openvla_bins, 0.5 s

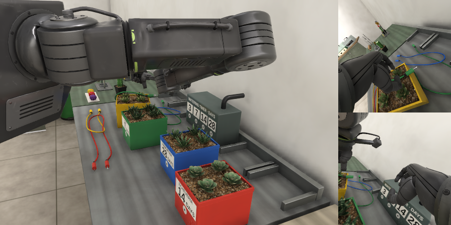R 26 -85 936, -5 48 88, 52 -74 43, 11, tips 14 22 91, 14 56 91, 5 36 62, -8 33 55, -18 33 50. L -106 -106 1100, 7 90 44, 26 40 -88, 11, tips 15 -23 91, 15 -56 92, 5 -37 62, -8 -34 56, -18 -33 50. Base. Camera 1300, 1 -92 -38

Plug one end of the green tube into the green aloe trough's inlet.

128 128 128 128 128 128 35 128 128 128 128 128 128 128 128 128 128 128 128 128 128 128 139 146 143 129 130 127 35 128 128 128 128 128 128 128 128 128 128 128 128 128 128 128 128 128 128
